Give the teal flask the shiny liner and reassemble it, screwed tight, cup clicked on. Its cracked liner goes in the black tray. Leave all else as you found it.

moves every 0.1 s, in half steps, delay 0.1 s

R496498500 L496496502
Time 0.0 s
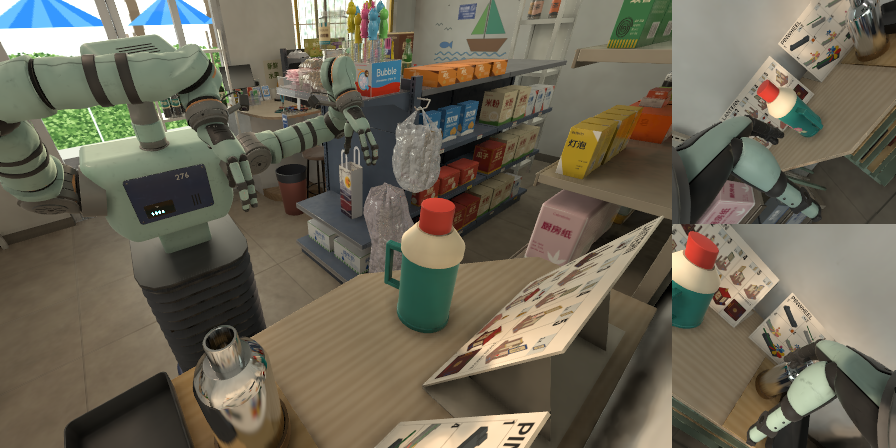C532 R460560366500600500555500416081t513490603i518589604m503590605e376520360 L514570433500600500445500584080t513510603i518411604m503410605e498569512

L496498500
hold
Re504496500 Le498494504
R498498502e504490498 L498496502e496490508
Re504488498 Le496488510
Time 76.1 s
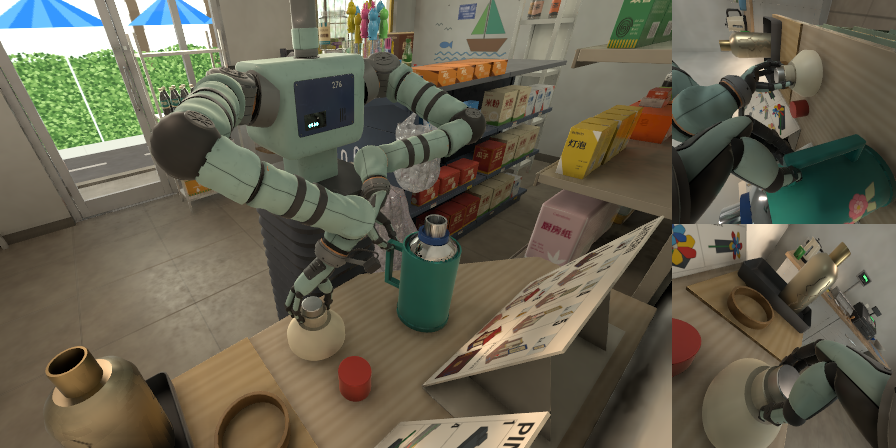C532 R487619354500600500414500450044t512509604i519565605m503566605e450533351 L529604386556570456562500579012t512475604i518451605m504450605e586560453

R518396507500434500500t505543485i498471491e476418509 Lt506461479
R529398511500432502500
R541402514500432502500
R555406517500434502500
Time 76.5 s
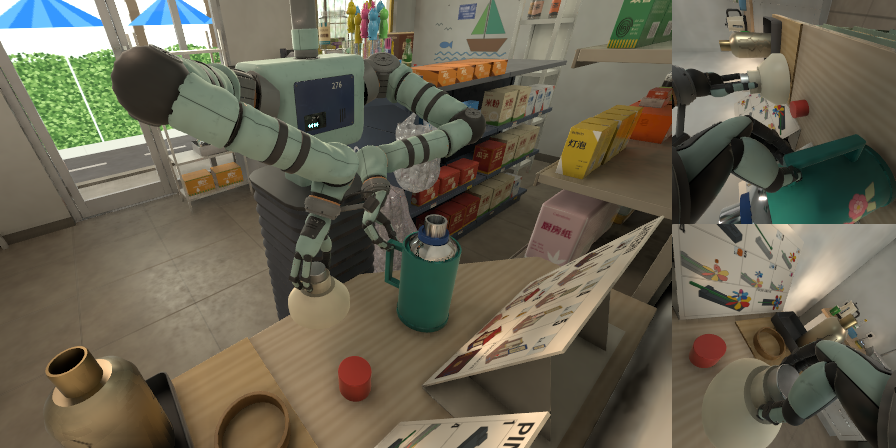C532 R491597355500600500451500413044t514509605i519565605m503565605e445514353 L529604386556570456562500579012t512475604i518451605m504450605e586560453

R563414519500434500500
R567418521500432500500
R571420522500432500500
R571422524502434500500
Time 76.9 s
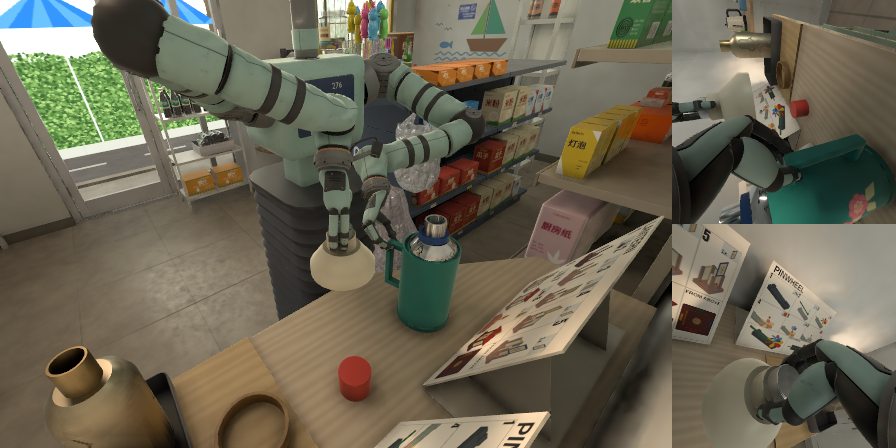C532 R504578359500600500501500400044t514509605i518565605m503565605e443501357 L529604386556570456562500579012t512475604i518451605m504450605e586560453

R573422524502434500500
R581430524500432498500
R587442526502432498500
R595460529502432498500
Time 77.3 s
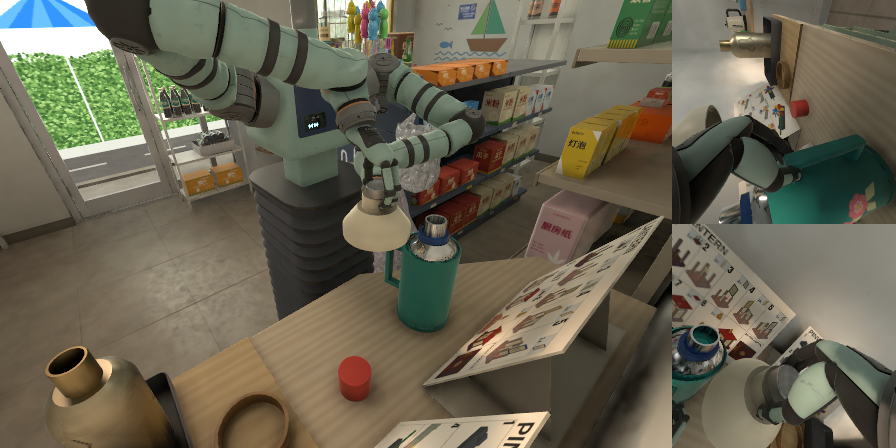C532 R521562364499600499551500414043t514509605i518565605m503565605e442495360 L529604386556570456562500579012t512475604i518451605m504450605e586560453

R599480529502432498500
R591506527502432498500
R575528522502434496500
R543548514502444496500
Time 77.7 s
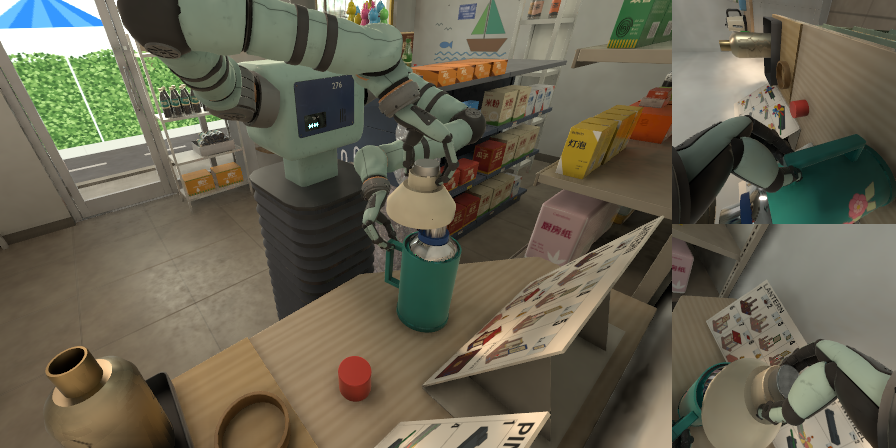C532 R541558370498600500587501452044t514509605i518565605m503565605e452498359 L529604386556570456562500579012t512475604i518451605m504450605e586560453

R514562507502458498500
R502554502502478498500t502543485m501484495
R498536500502494498500
R498518502
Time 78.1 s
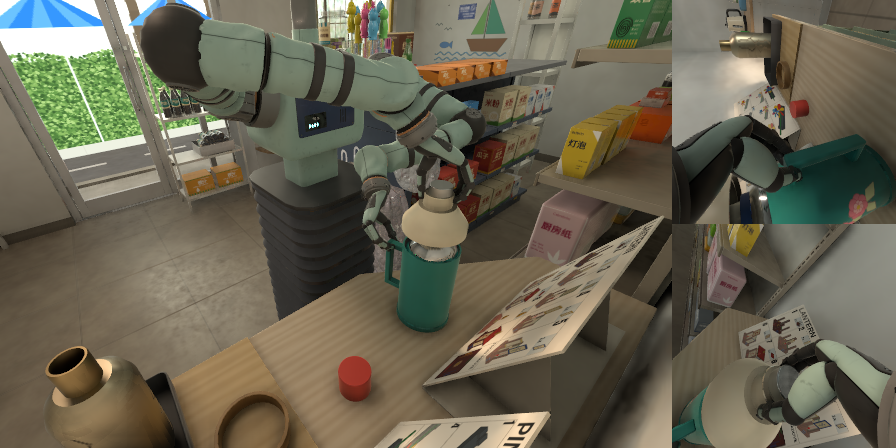C532 R547569372499600500598501482044t514509605i518565605m503565605e456507356 L529604386556570456562500579012t512475604i518451605m504450605e586560453

R500506504
hold
hold
hold
